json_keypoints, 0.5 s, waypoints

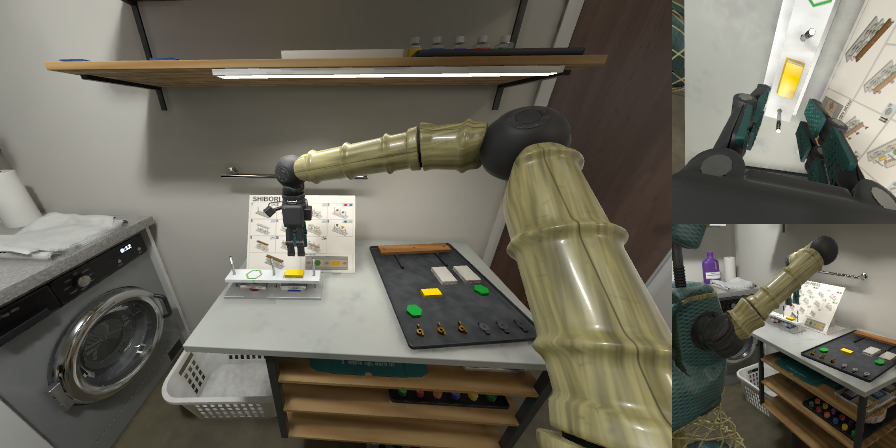R 755 -8 181, 1 0 -100, 98 -20 1, 44. Base. Camera 140 -16 539, 89 -16 -42, -18 -98 0
{"arm": {"points": [754.6, -7.6, 300.7, 723.9, -1.2, 180.5, 786.8, -13.9, 180.9]}, "base": [0.0, 0.0, 0.000]}

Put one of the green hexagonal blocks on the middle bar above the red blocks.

{"arm": {"points": [674.3, -174.8, 276.0, 638.8, -169.3, 156.0, 709.7, -179.6, 156.0]}}
